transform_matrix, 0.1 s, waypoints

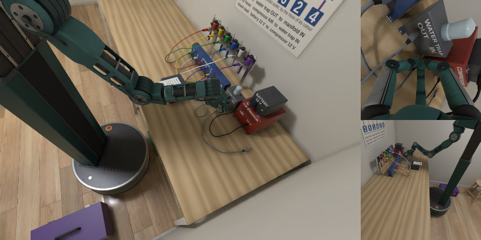R 675 105 812, 70 20 -68, 63 -63 46, 0, tips 0 -11 149, -1 0 145, -10 6 150. Base. Camera 441 -419 1432, 3 55 -84, 99 9 9
matrix: 0.334 0.629 0.702 0.675 0.751 -0.628 0.205 0.105 0.569 0.458 -0.682 0.812; gripper: 0.000; thumb: 0.000 -0.011 0.149; index: -0.001 0.000 0.145; middle: -0.010 0.006 0.150
base: 0.000 0.000 0.000

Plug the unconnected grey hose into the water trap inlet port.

matrix: 0.335 0.629 0.701 0.675 0.751 -0.628 0.205 0.105 0.569 0.458 -0.683 0.812; gripper: 0.021; thumb: 0.000 0.011 0.135; index: -0.020 -0.011 0.127; middle: 0.019 -0.012 0.125
base: 0.000 0.000 -0.001
